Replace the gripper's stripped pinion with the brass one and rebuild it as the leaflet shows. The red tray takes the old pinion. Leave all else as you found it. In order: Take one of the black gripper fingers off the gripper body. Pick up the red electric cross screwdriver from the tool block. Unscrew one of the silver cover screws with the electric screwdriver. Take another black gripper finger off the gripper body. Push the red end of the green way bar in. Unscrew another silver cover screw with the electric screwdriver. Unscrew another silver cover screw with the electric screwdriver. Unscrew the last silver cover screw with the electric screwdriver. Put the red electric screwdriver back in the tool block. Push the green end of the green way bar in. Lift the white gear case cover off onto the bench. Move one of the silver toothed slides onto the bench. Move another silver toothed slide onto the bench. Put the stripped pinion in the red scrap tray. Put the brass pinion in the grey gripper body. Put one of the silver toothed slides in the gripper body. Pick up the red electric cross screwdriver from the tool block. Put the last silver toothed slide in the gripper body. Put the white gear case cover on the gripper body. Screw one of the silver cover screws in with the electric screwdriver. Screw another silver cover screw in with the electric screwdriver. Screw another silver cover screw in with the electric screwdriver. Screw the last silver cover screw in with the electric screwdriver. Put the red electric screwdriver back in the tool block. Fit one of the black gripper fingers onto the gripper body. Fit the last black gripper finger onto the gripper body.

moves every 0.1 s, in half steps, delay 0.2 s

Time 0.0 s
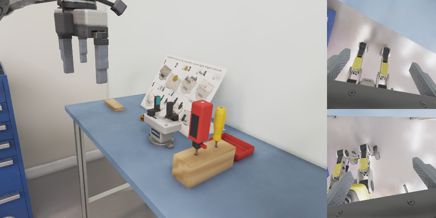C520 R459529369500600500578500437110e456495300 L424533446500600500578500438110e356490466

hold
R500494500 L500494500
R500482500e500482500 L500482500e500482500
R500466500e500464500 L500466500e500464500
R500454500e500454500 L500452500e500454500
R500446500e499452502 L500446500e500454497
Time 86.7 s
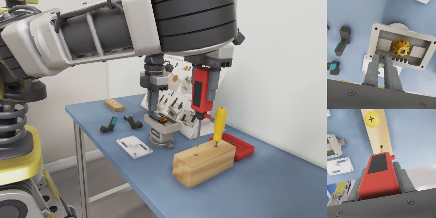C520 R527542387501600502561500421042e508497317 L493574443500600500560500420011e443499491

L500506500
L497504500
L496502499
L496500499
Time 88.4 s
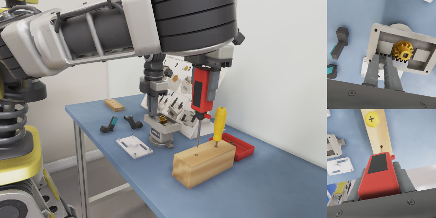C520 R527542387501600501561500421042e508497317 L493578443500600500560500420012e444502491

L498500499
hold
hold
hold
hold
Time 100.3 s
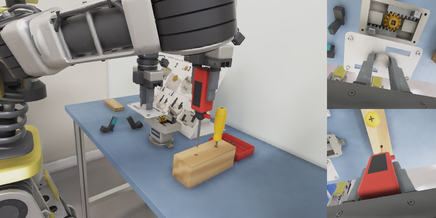C520 R527542387501600501561500421042e508497317 L489567430500600500560500420027e446494486

L547534525e516528487
L526522513e509516492
hold
hold
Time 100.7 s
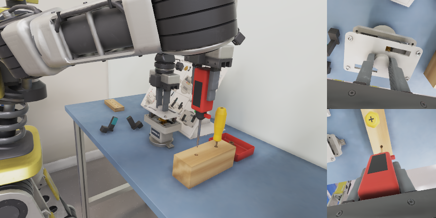C520 R527542387501600502561500421042e508497317 L503571438499600500560500420027e449499483

hold
L499504502
L499510502
L498514499
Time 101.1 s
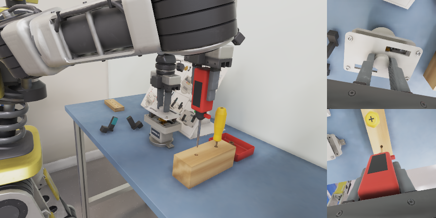C520 R527542387501600501561500421042e508497317 L503572438500600500560500420027e449499483

L498514499
L500516500
L500516500
L500514500
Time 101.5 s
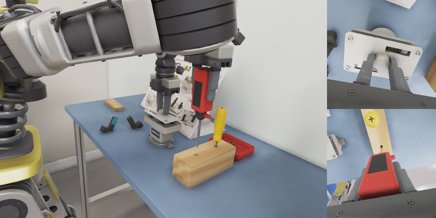C520 R527542387501600501561500421042e508497317 L503575438500600500560500420027e450501483

L500512500
hold
hold
hold
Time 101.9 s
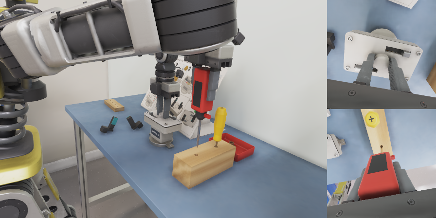C520 R527542387501600501561500421042e508497317 L503578438500600500560500420027e450503483

hold
L500502500
L500504500500500500519
hold
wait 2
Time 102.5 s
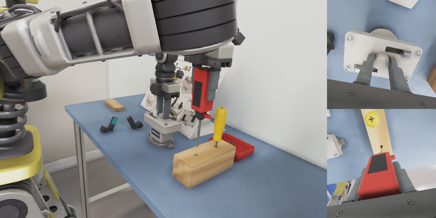C520 R527542387501600501561500421042e508497317 L503578438500600500560500420039e450503483

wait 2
L497470500
R498496503 L493442505
R485494522500510500500 L469448529e470462535
R472490544500520500500e511478537 L439474554e449468561
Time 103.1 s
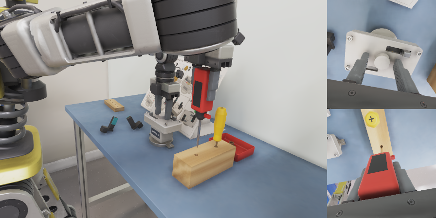C520 R527542387501600501561500421042e508497317 L503576438500600500560500420046e450502483

R462486564500526500500e514472552 L422492569e435478576
R458484572499530502500e514472562 L420498572e429486574
R457486573499532502500e513474567 L421500570e422492569
R457486573500534500500e509474569 L421500570e419494563
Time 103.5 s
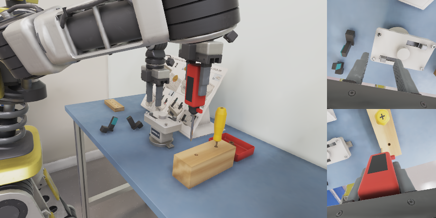C520 R522541396501600501550500414042e510493324 L492569448501600500560500420046e440495494

R455484572502532501500e506474569 L420504572e413498558
R457486570502532501500e502476568 L421506570e409504553
R464488561500528500500e500480561 L421510570e404510546
R473490547500520500500e497484549 L424514567e405514539
